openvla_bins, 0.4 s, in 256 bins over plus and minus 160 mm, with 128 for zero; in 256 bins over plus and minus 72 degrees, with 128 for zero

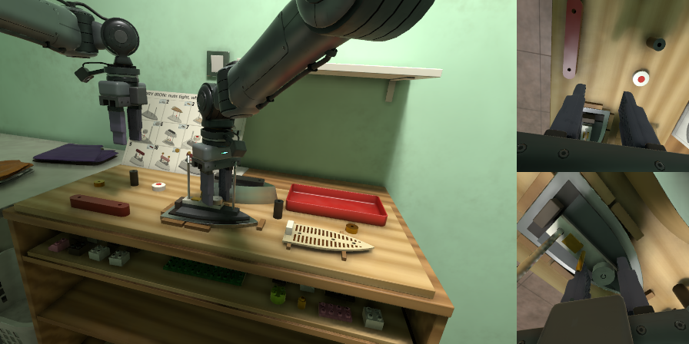R -95 55 610, -7 95 31, 70 -17 69, 35. L -303 -81 629, -7 95 31, 24 -29 93, 42. Base. Camera 321, 7 -95 -31

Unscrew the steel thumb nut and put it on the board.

129 127 128 126 147 134 1 128 128 128 128 128 128 114 128 128 128
